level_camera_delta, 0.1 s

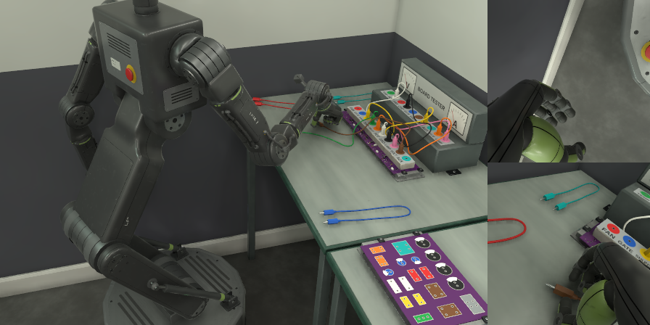R 262 865 1531, -17 96 23, 80 0 60, 12, tips 17 27 107, 18 66 108, 6 43 75, -10 40 66, -21 39 59. L -583 1230 1395, -33 65 -68, 7 -71 -70, 36, tips 15 -21 124, 21 -72 126, 4 -73 125, -12 -73 122, -27 -75 109. Base. Camera 1668, 0 55 83, 100 1 0

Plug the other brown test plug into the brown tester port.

R500508500500500500501t500500500i500500500m500500500r500500499l501500499 L500500500500500500501t500500500i500500500m500499500r500500500l500499500 B500500500
